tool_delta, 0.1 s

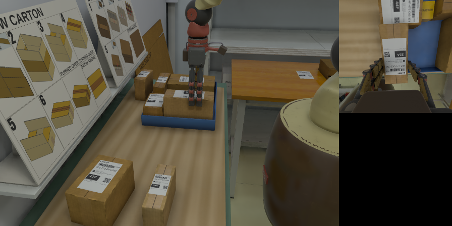R 91 423 925, 1 100 0, 17 0 99, 71. Camera 542, 0 47 88, 100 1 0

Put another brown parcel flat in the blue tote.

R500498520500501500487
